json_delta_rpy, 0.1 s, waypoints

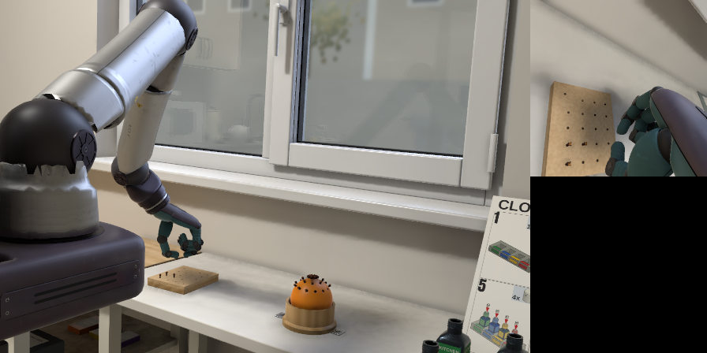R 560 225 64, -1 -9 -100, 89 -45 3, 2, tips 17 34 106, 18 60 108, 7 44 74, -10 40 66, -21 39 59. Base. Camera -366 -612 410, 82 56 -12, 56 -82 5

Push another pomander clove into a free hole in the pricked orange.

{"arm": {"position": {"x": 4.1, "y": 18.9, "z": -23.9}, "rotation": {"roll": -3.3, "pitch": 3.4, "yaw": 7.6}, "thumb": {"thumb_x": 0.1, "thumb_y": 0.7, "thumb_z": 0.1}, "index": {"index_x": -0.1, "index_y": -0.2, "index_z": -0.1}, "middle": {"middle_x": 0.0, "middle_y": 0.1, "middle_z": 0.2}, "ring": {"ring_x": -0.1, "ring_y": 0.0, "ring_z": 0.0}, "little": {"little_x": -0.6, "little_y": 0.7, "little_z": 0.0}}, "base": {"forward": 0.3, "left": -0.5, "turn_left": 0.0}}
